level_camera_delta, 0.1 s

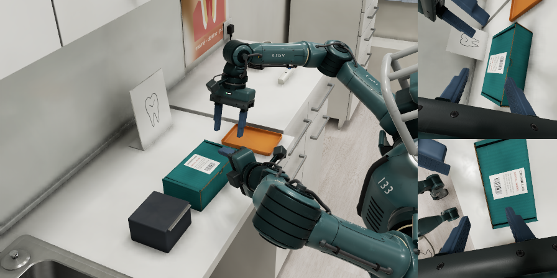R 27 695 1101, -13 97 -21, -86 -1 51, 60. L 21 719 979, -44 32 84, 31 93 -19, 60. Base. Camera 867, -2 55 84, 100 4 0

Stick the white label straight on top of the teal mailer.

R501499501500500499501 L500500500500500500500 B500500500
